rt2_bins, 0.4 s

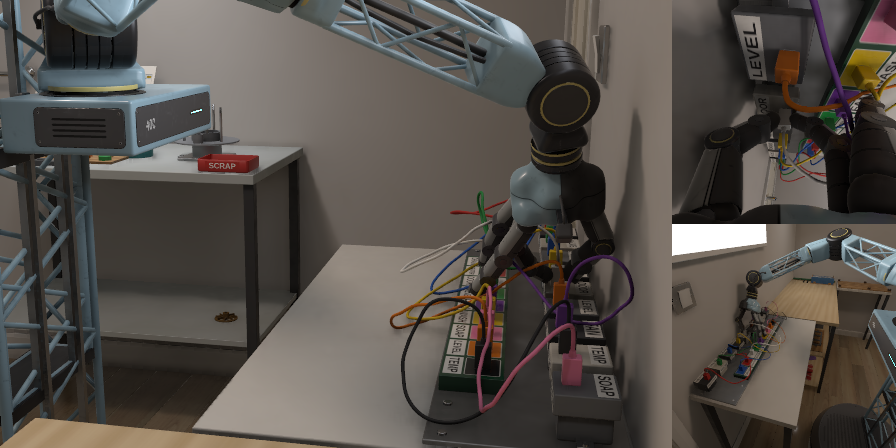R 767 -141 83, 9 45 -89, -100 4 -8, 10, tips 0 -17 175, 30 105 172, 0 17 176, -30 95 176. Base. Camera 673 -1274 394, -17 96 -22, 98 18 0

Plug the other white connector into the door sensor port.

0 129 126 137 128 128 128 254 128 128 128 128 128 128 128 128 128 128 128 128 128 128 128
